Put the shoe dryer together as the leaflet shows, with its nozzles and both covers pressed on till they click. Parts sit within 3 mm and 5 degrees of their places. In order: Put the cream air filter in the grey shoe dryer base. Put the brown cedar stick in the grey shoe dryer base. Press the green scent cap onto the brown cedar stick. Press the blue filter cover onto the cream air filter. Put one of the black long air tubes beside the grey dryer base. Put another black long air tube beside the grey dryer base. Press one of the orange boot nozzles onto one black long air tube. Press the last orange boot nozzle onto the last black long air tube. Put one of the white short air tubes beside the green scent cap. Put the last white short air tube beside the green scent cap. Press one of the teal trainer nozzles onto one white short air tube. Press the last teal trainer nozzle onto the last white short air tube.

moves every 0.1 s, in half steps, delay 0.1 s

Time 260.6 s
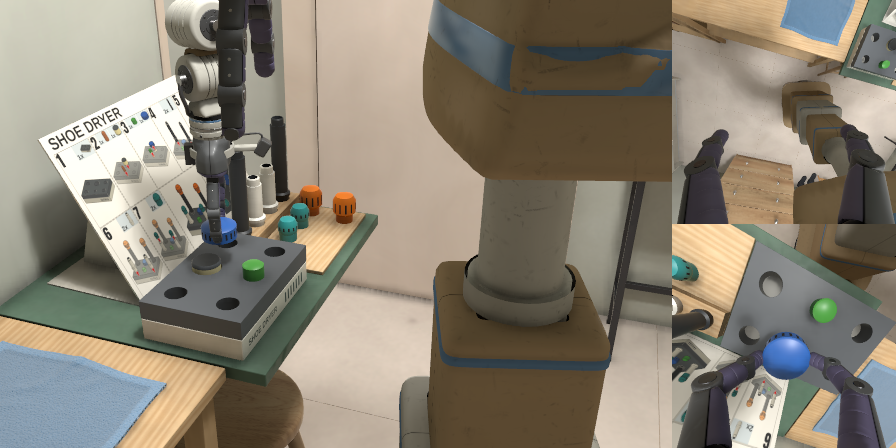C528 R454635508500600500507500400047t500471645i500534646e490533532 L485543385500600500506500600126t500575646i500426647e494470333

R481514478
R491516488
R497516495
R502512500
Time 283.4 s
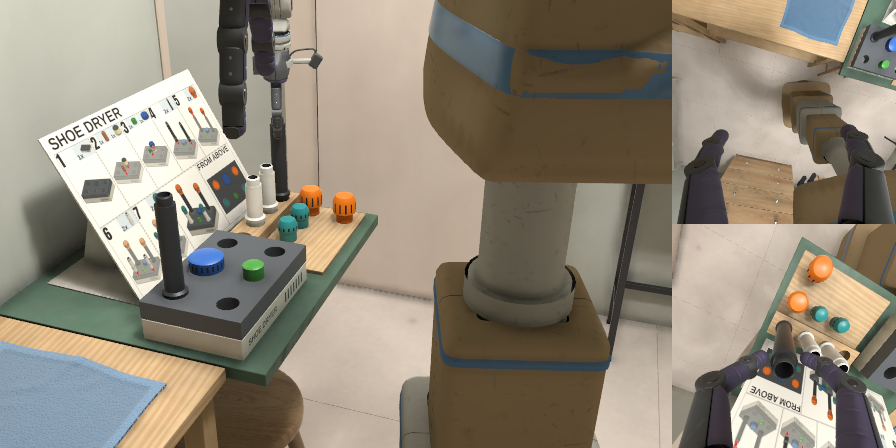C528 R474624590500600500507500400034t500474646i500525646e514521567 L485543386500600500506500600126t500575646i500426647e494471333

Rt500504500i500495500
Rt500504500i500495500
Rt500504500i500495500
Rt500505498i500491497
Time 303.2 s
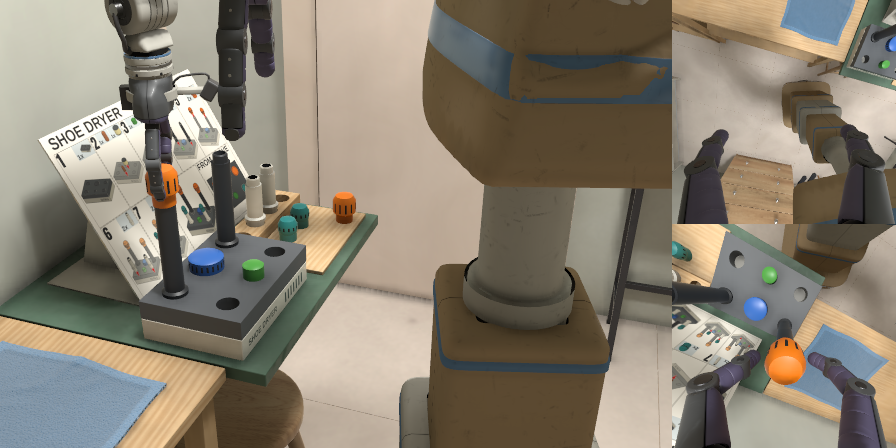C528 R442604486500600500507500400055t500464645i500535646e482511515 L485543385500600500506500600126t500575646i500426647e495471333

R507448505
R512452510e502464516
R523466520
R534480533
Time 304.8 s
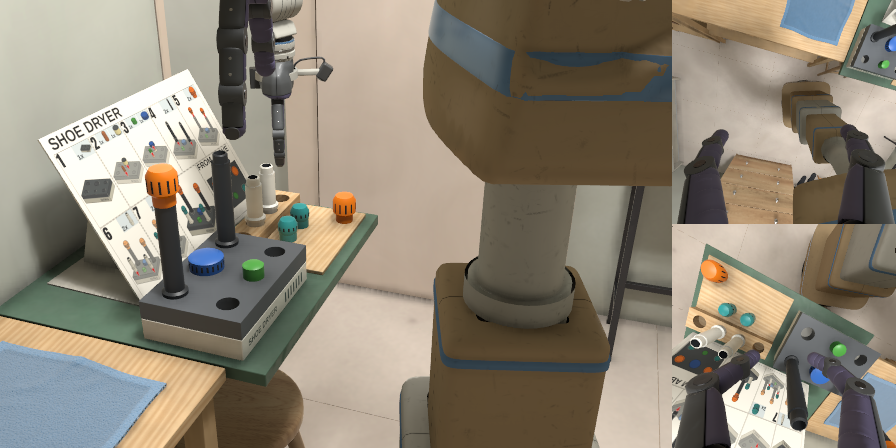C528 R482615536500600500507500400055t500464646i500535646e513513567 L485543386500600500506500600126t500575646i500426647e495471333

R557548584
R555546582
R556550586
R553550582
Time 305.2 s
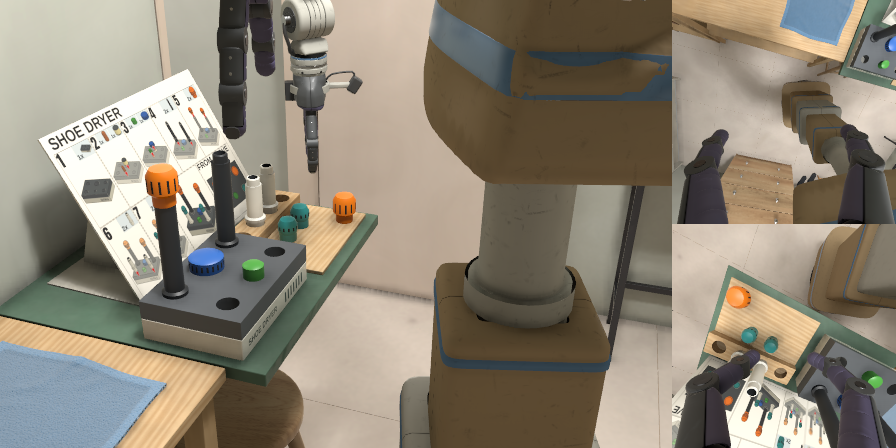C528 R494626555501600500507500400055t500464646i500535646e527518575 L485543386500600500506500600126t500575646i500426647e495471333

R548548577e548526514
R545546572e539522510
R536542562
R527538549
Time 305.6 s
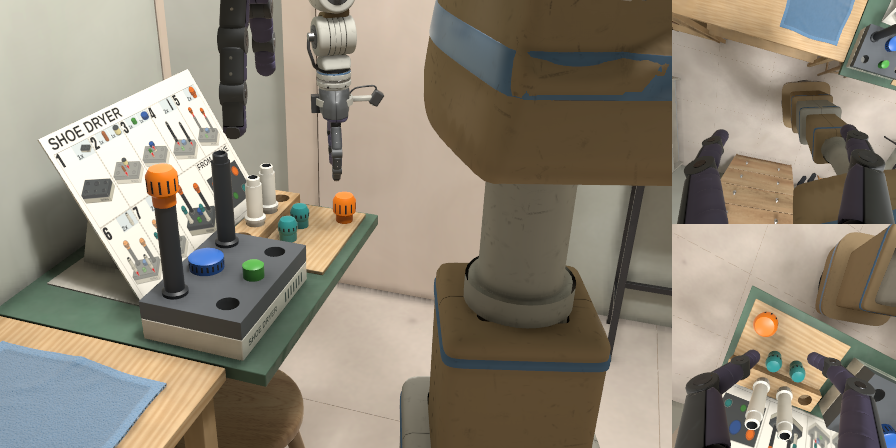C528 R502636569501600500507500400055t500464646i500535646e534521577 L486543386500600500506500600126t500575646i500426647e495471333

R520534534
R515530523
R508526510
R505520503
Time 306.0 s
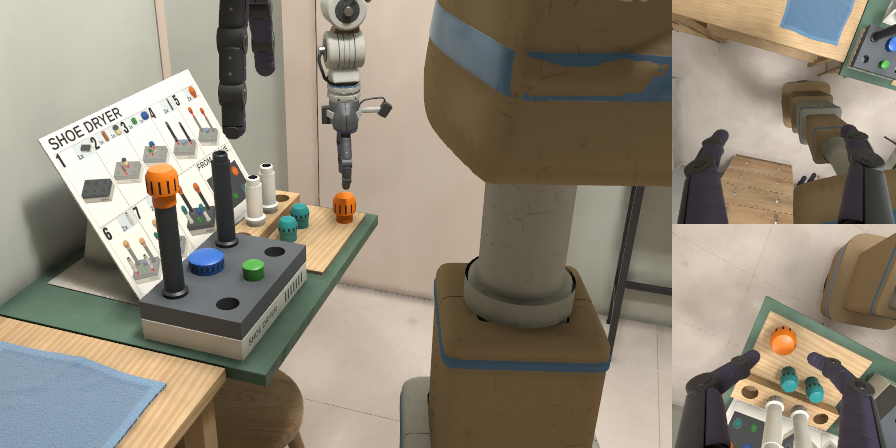C528 R506644576501600500507500400055t500464646i500535646e534526576 L485543386500600500506500600126t500575646i500426647e495471333

R502514498
R502508498
hold
hold
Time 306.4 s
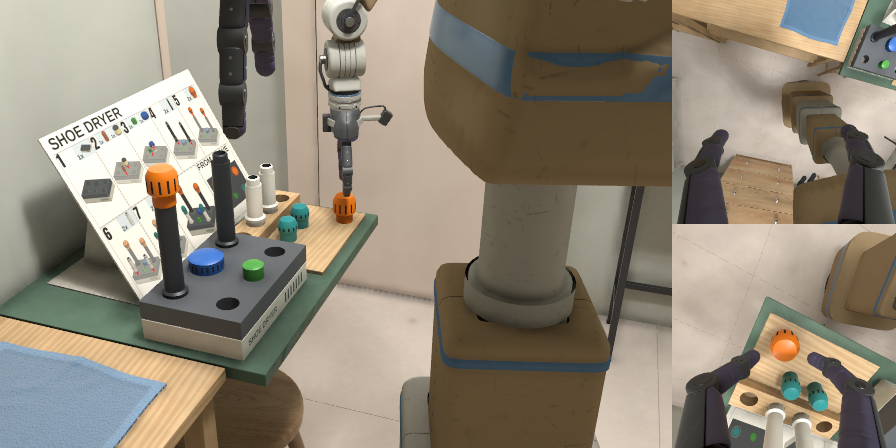C528 R506647576500600500507500400055t500464646i500535646e532527575 L485543386500600500506500600126t500575646i500426647e495471333

hold
hold
hold
R501496496
R501496494
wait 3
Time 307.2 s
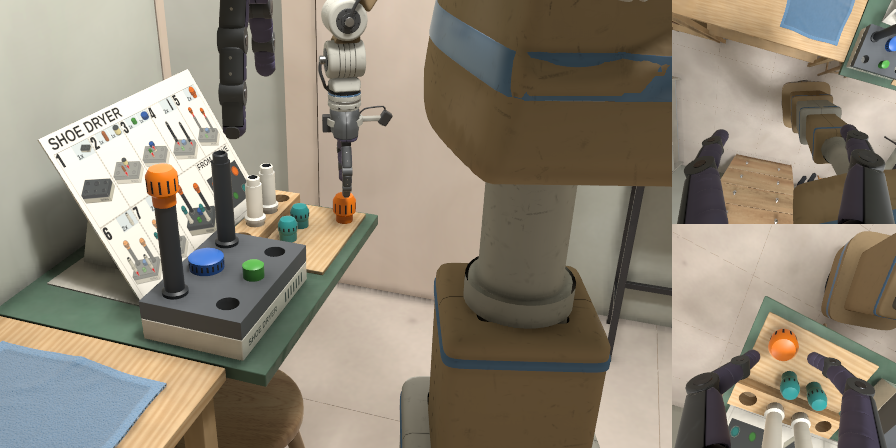C528 R505647575500600500507500400055t500464646i500535646e532527575 L485543386500600500506500600126t500575646i500426647e495471333

R502512500
R500528500
R502536498
R502538498
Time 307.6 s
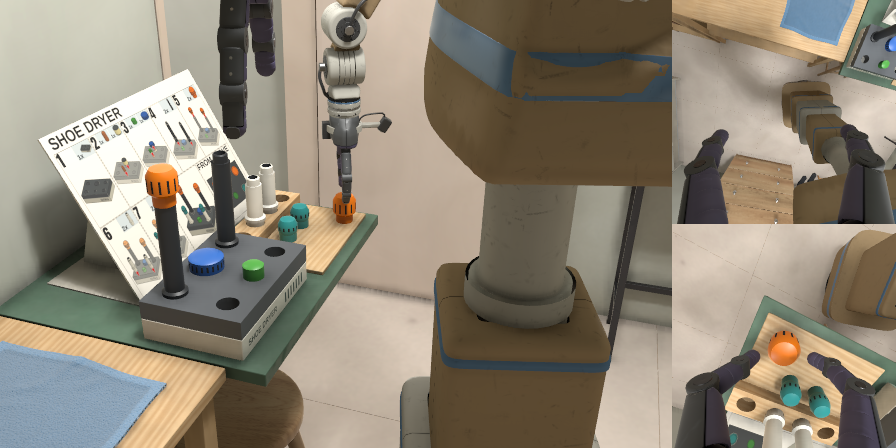C528 R505652576501600500507500400055t500464646i500535646e530531573 L485543386500600500506500600126t500575646i500426647e495471333

R502530498500500502500
R502518498
R502506498
hold
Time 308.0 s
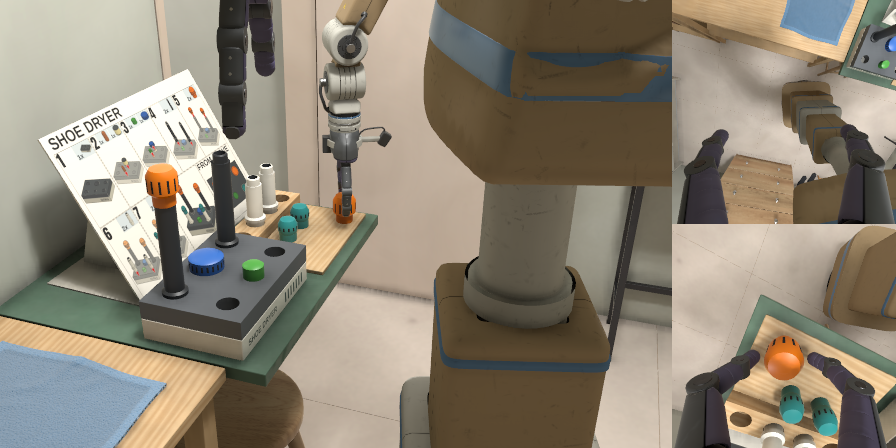C528 R505657575500600500507500400055t500464646i500535646e528535571 L485543386500600500506500600126t500575646i500426647e495471333

hold
hold
Rt500505500i500495500
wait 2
Rt500504500i500495500
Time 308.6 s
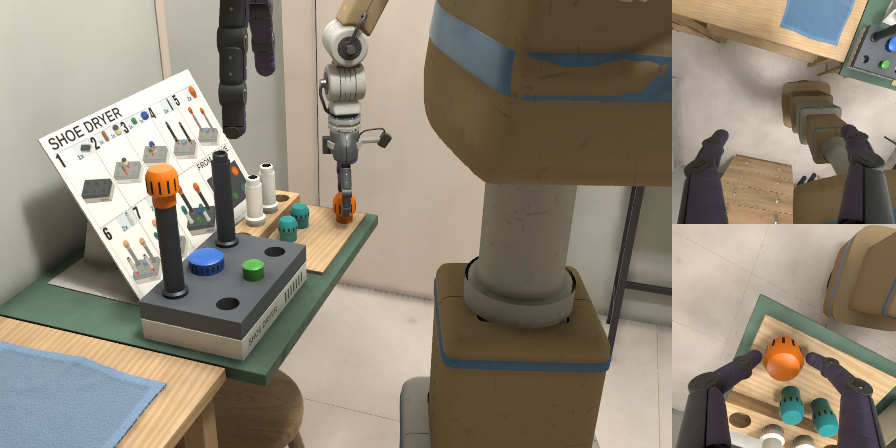C528 R505657575500600500507500400047t500468646i500531646e528535571 L485543386500600500506500600126t500575646i500426647e495471333

Rt500504500
Rt500504500i500495500
Rt500500501i500499500
Rt500518495i500473491
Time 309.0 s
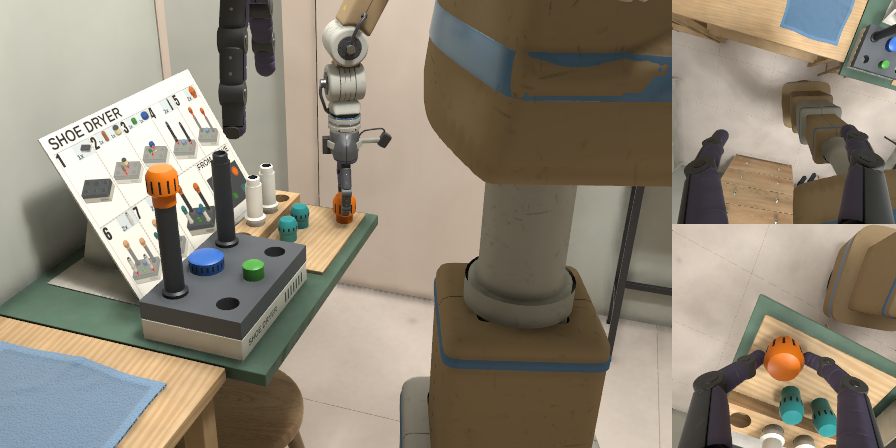C528 R505657575500600500507500400041t500471646i500529647e528535571 L485543386500600500506500600126t500575646i500426647e495471333

Rt500536483i500451472
Rt500546471i500441453
R502486498t500545472i500441454
R501466496t500545472i500440453
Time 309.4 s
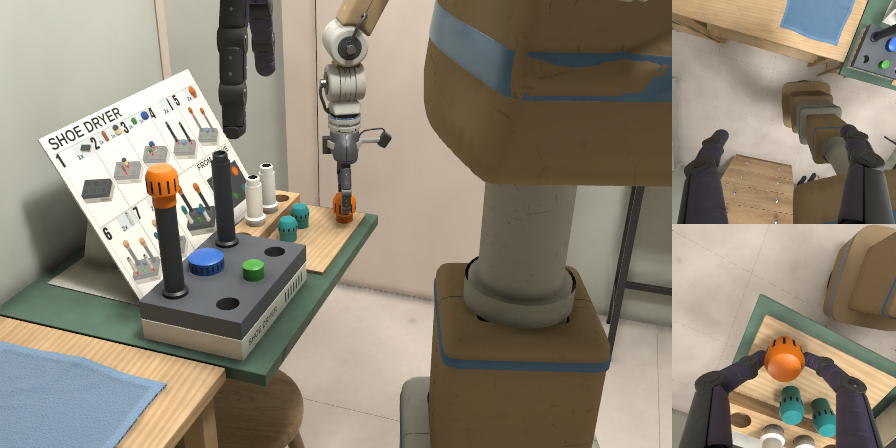C528 R505656575500600500507500400036t500475645i500527646e529535571 L485543386500600500506500600126t500575646i500426647e495471333

R493444489t500544473
R483432479i500439452
R468424466
R459420454
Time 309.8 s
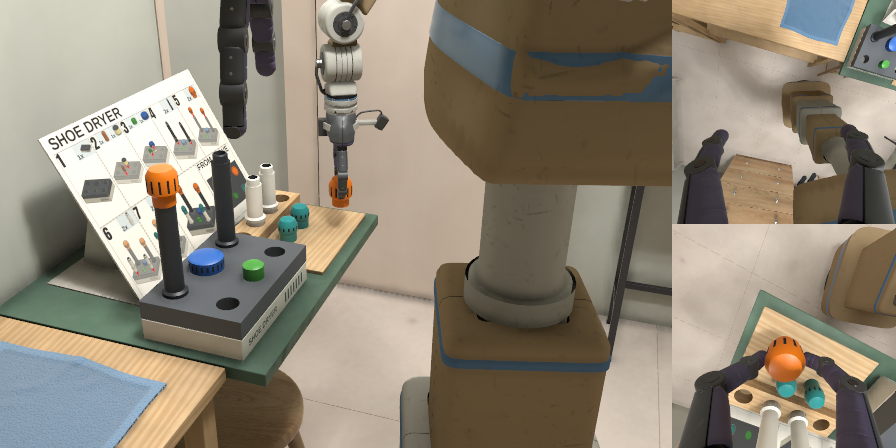C528 R502644572499600500507500400036t500475644i500527646e532526575 L486543386500600500506500600126t500575646i500426647e495471333

R451418447
R451424443
R448428442
R443428439
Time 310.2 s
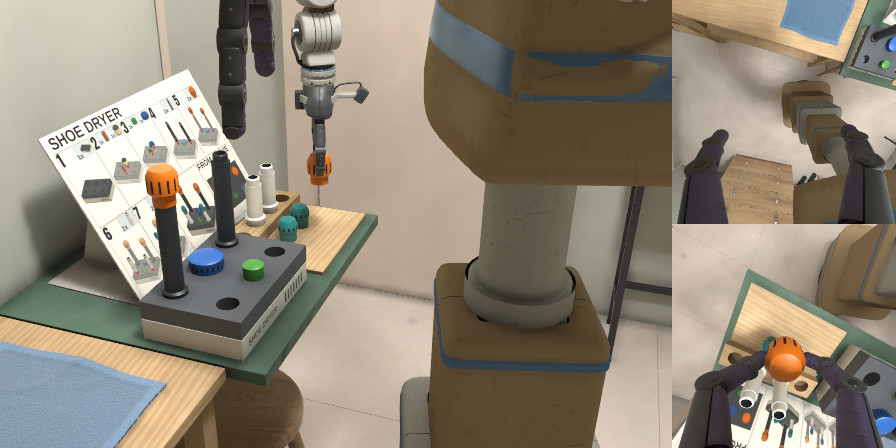C528 R491628560499600500507500400036t500475644i500527646e529521575 L485543386500600500506500600126t500575646i500426647e495471333

R443430439
R445432436
R445434436
R443434435e433472464
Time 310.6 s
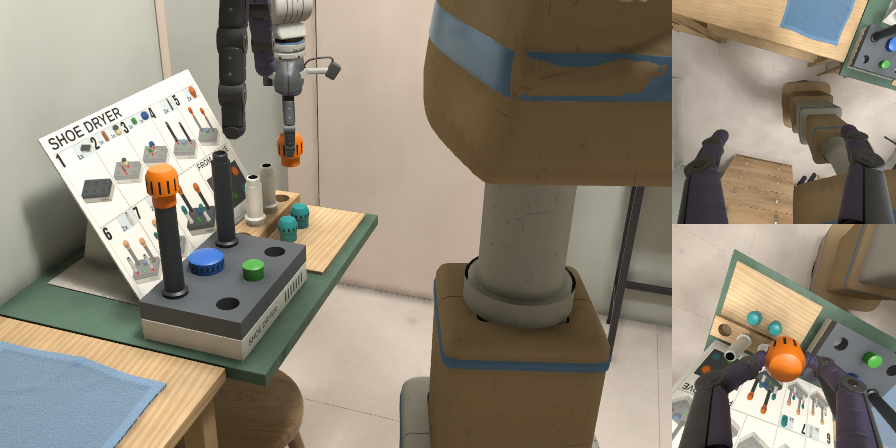C528 R479614548499600500507500400036t500475644i500527646e519517571 L485543386500600500506500600126t500575646i500426647e495471333

R443436435
R445440438
R448446440e441470454
R453454447e446464452
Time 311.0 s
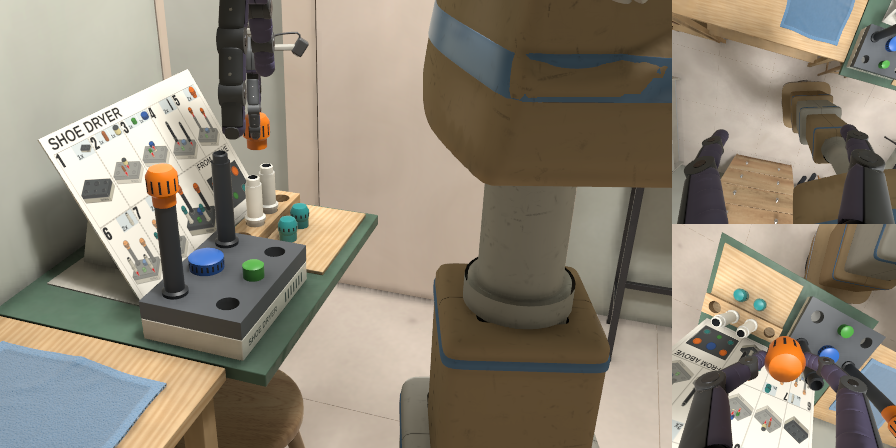C528 R466602535500600500507500400036t500475644i500527646e507510563 L485543386500600500506500600126t500575646i500426647e495471333

R459462454e453464455
R467470460e462472457
R472480465e466478458
R480494474e474490467
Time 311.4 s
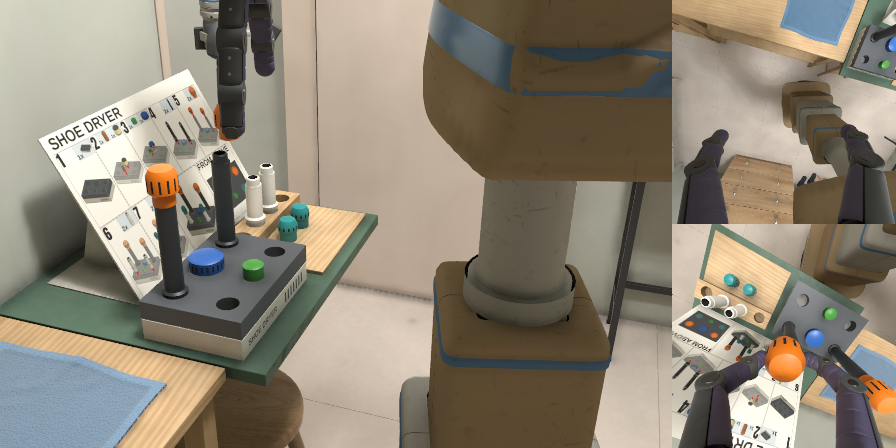C528 R458597527500600500507500400036t500475644i500527646e498504554 L485543386500600500506500600126t500575646i500426647e494471333

R486500483
R494510491
R500512498
R502510500
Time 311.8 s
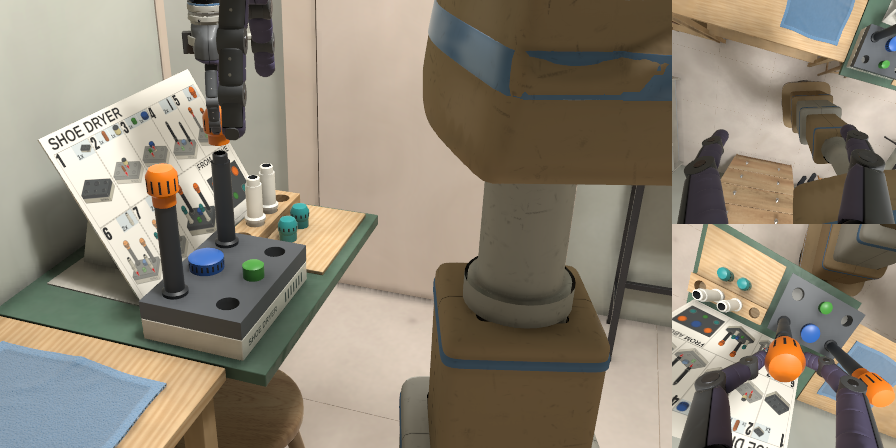C528 R456598524500600500507500400036t500475644i500527646e496504551 L485543386500600500506500600126t500575646i500426647e495471333

R502506500
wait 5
R504498499
hold
hold
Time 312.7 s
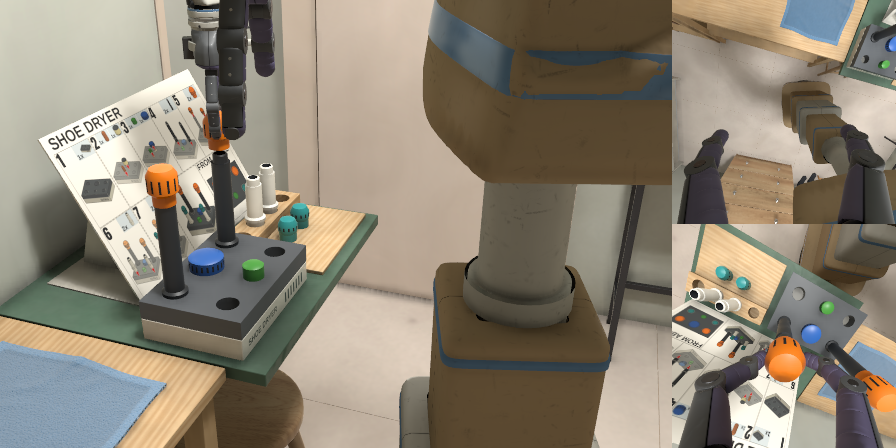C528 R456599524500600500507500400036t500475644i500527646e496505551 L485543386500600500506500600126t500575646i500426647e495471333

hold
R504504501
R504510501
R502514502
R502514500
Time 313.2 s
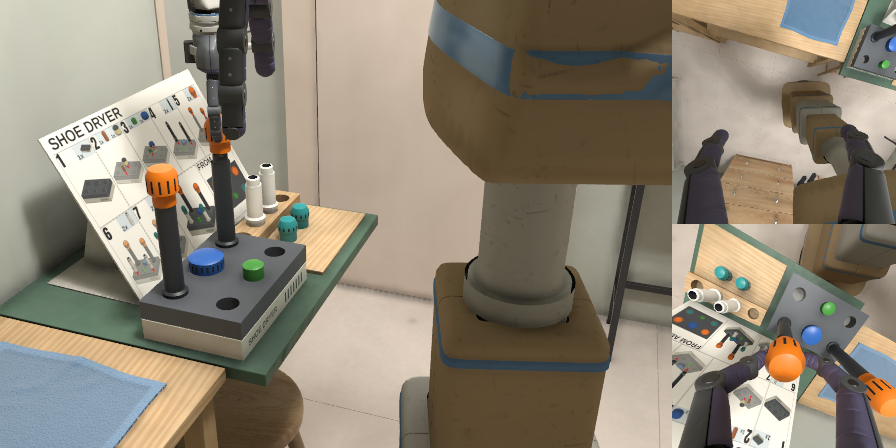C528 R456602525500600500507500400036t500475644i500527646e496506551 L485543386500600500506500600126t500575646i500426647e495471333

hold
hold
R502498500
hold
hold
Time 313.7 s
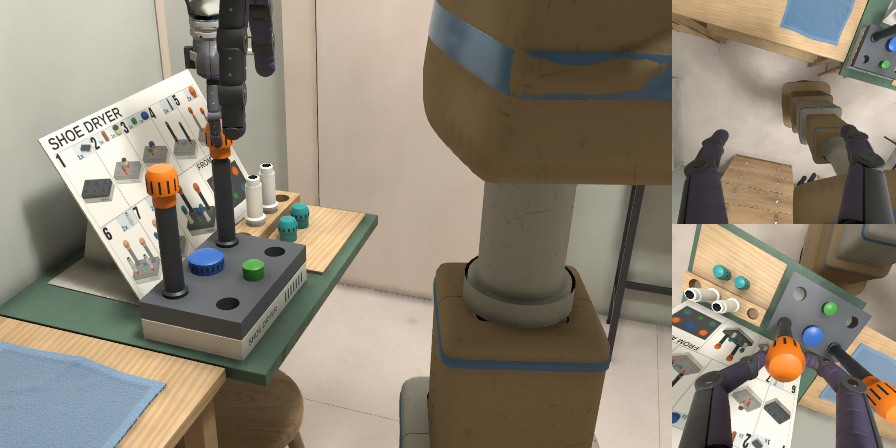C528 R456603525500600500507500400036t500475644i500527646e496507551 L485543386500600500506500600126t500575646i500426647e495471333

R504504499
R502510500
R502520500
R504528499
R504530501t500543475i500439453
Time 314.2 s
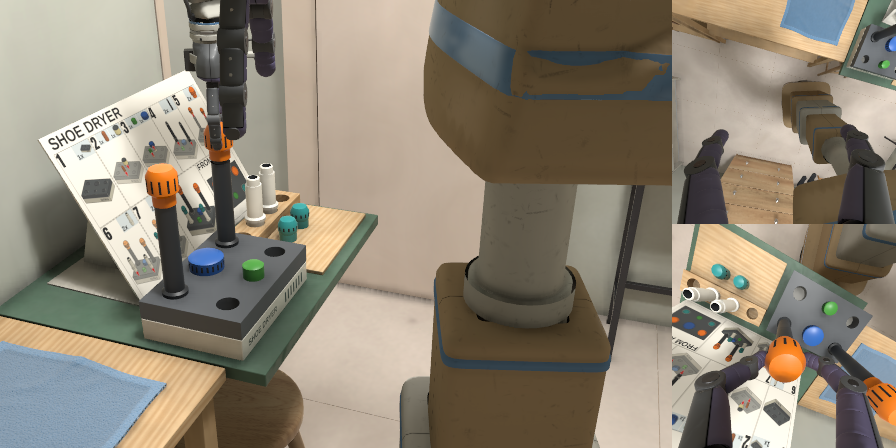C528 R456604524499600500507500400036t500475644i500527646e495508551 L486543385500600500506500600126t500575646i500426647e495471333

R505534503t500543474
R505526503
hold
R500500502500500500500t500542475i500438455
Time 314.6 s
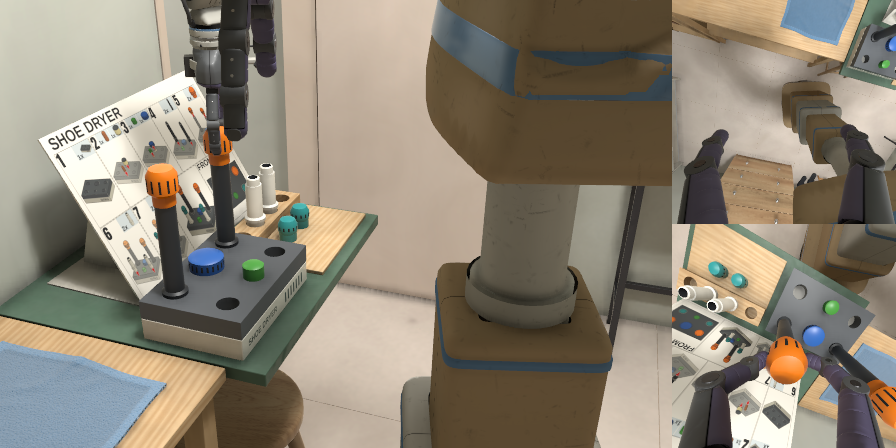C528 R456606524499600500507500400036t500477643i500529644e495510550 L486543385500600500506500600126t500575646i500426647e494471333

hold
R500502502
hold
hold
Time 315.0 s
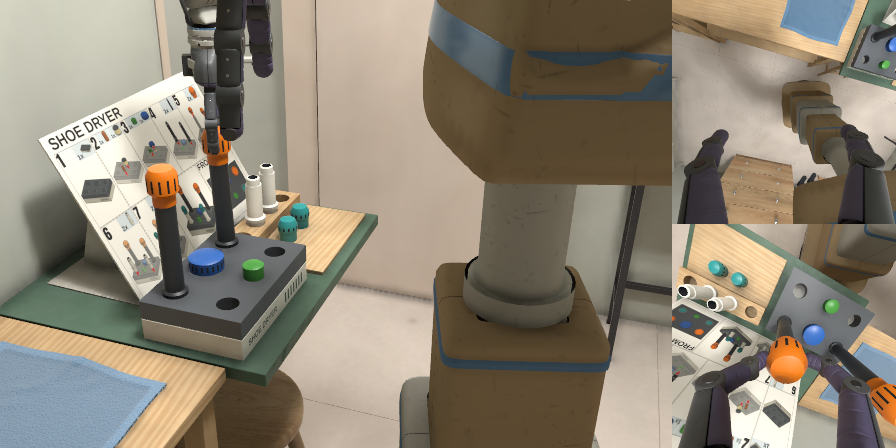C528 R455606524499600500507500400036t500477643i500529645e495509550 L485543386500600500506500600126t500575646i500426647e494471333

R504500501
R504498501
Rt500534483i500448471
Rt500512496i500479495
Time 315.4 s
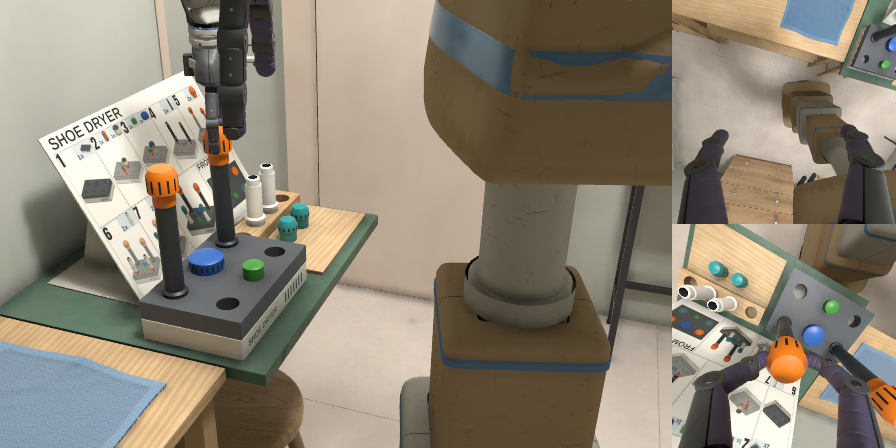C528 R455606525499600500507500400036t500476643i500529645e495509551 L485543386500600500506500600126t500575646i500426647e495471333

Rt500499500i500501501
Rt500497500i500503500
Rt500496500i500504500
R502498500t500492501i500505500
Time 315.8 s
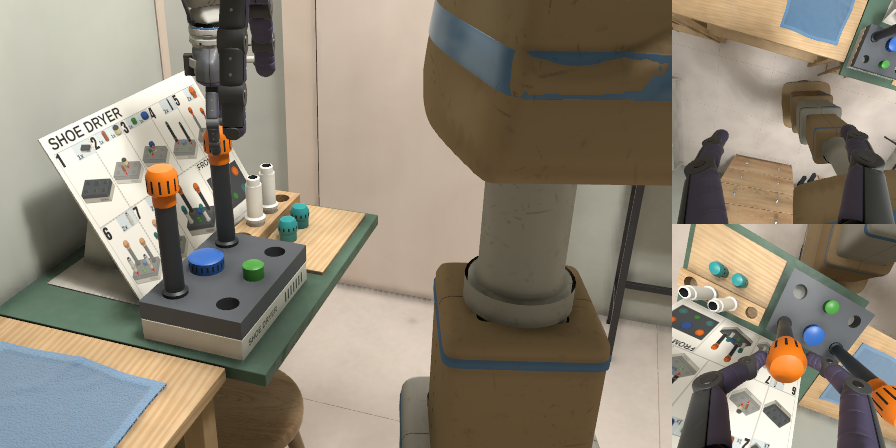C528 R455606525499600500507500400043t500473644i500532645e495509551 L485543386500600500506500600126t500575646i500426647e495471333

Rt500491502i500505501
Rt500494502i500502501
R504492499
R504476499
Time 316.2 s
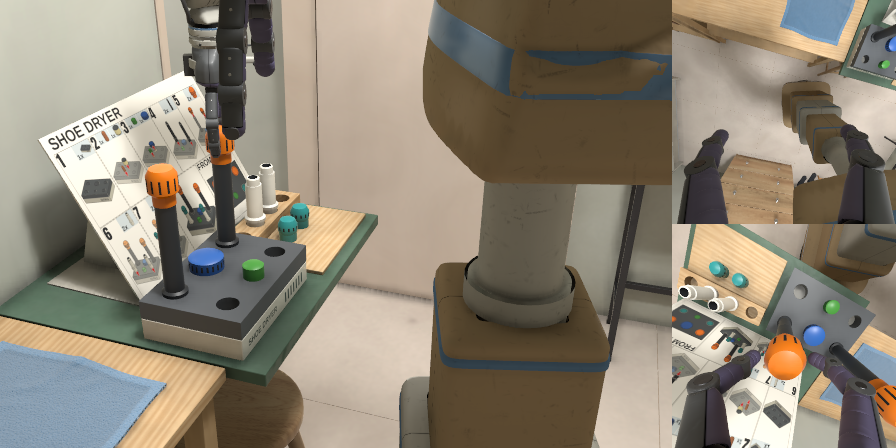C528 R455606525499600500507500400055t500464646i500536646e495509551 L485543386500600500506500600126t500575646i500426647e495471333

R502460500
R502454500
R502456500
R502472500
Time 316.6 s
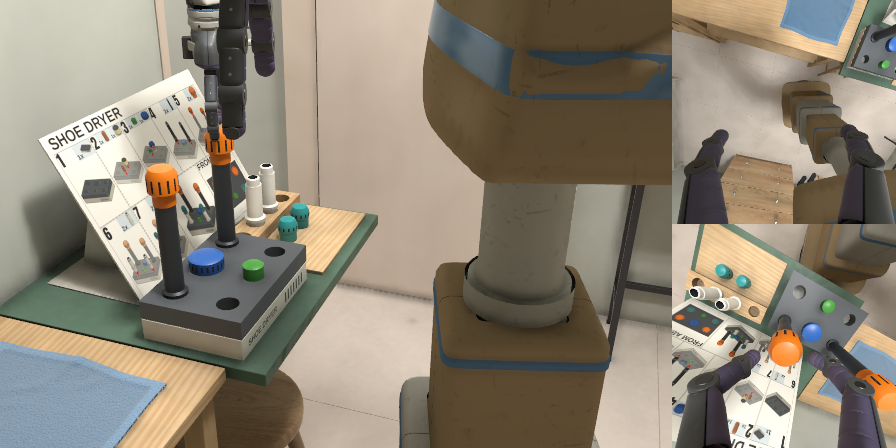C528 R455597525499600500507500400055t500464646i500535646e497505552 L485543386500600500506500600126t500575646i500426647e495471333

R504488499
hold
hold
R511488506t500505500i500495500
R524480515
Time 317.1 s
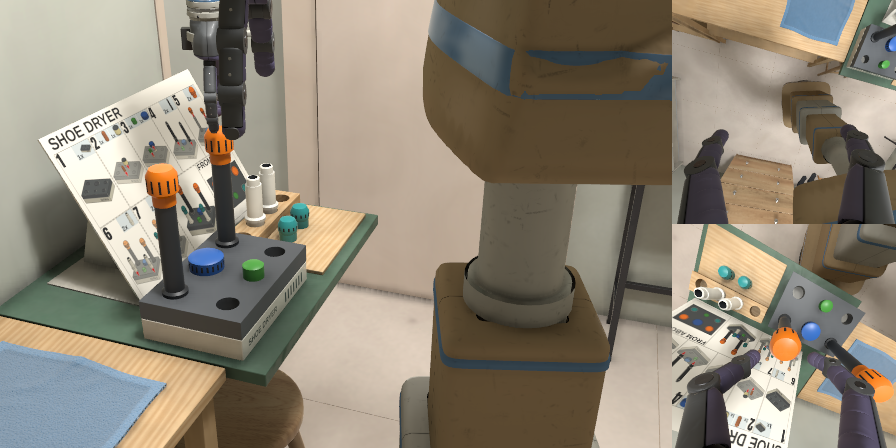C528 R455596525499600500507500400054t500464646i500535646e497504553 L485543386500600500506500600126t500575646i500426647e495471333

R537486529t500505500i500495500
R546502543
R546518559500498500500t500509498i500487497
R542530571t500504499i500494499
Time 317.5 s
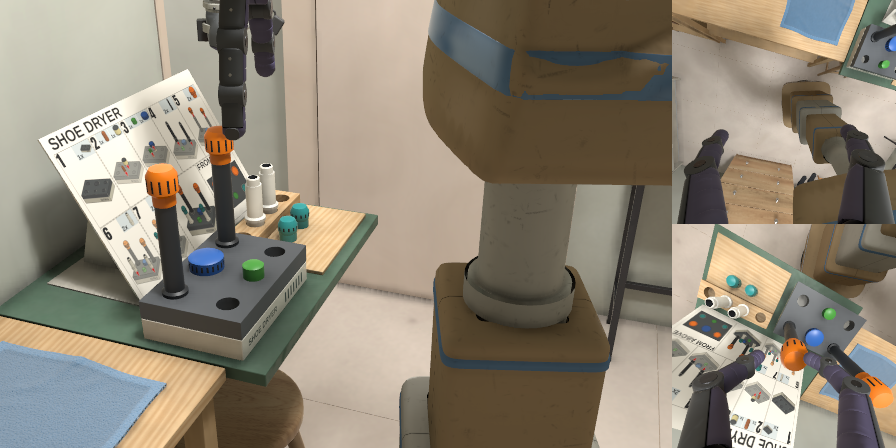C528 R463595532499600500507500400043t500470646i500530646e505504561 L486543386500600500506500600126t500575646i500426647e495471333

R531540577500498498500t500499501i500501501e536518531
R520550580500498498500t500496501e525522519
R503560579e508526510
R494564573502498500500
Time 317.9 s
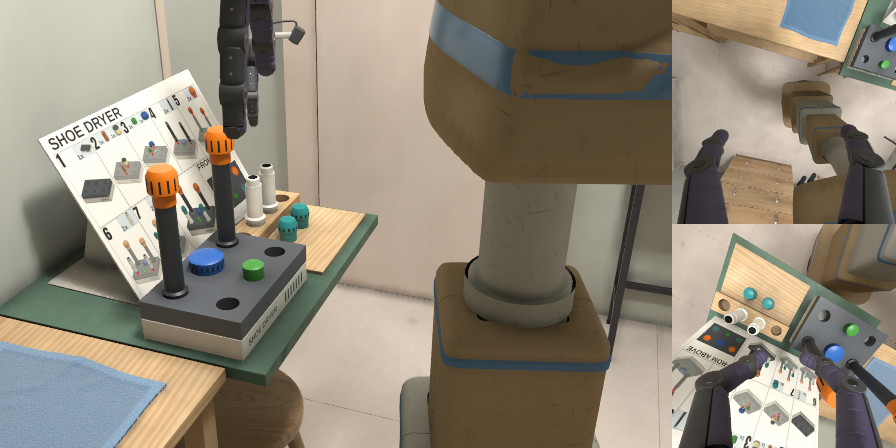C528 R468605548500600499509499400040t500471646i500528647e511509566 L485543386500600500506500600126t500575646i500426647e495471333

R487566560
R484566547502498502500
R486562528
R491556516
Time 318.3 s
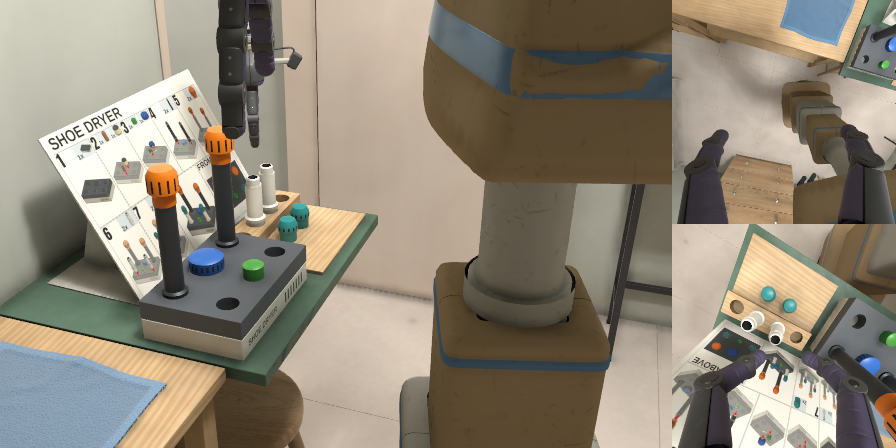C528 R465619561501600500510500401041t500471646i500528647e508517563 L485543386500600500506500600126t500575646i500426647e495471333

R495544507
R498536500
R500524498
R502518498
